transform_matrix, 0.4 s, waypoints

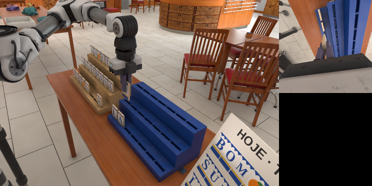R 589 -170 229, 0 1 -100, 100 0 0, 7. Base. Camera 269 -709 592, 49 69 -52, 82 -57 2
matrix: -0.002 1.000 -0.001 0.589 1.000 0.002 0.005 -0.170 0.005 -0.001 -1.000 0.229; gripper: 0.007
base: 0.000 0.000 0.000

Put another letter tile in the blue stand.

matrix: -0.001 1.000 0.001 0.583 1.000 0.001 -0.002 -0.190 -0.002 0.001 -1.000 0.113; gripper: 0.000
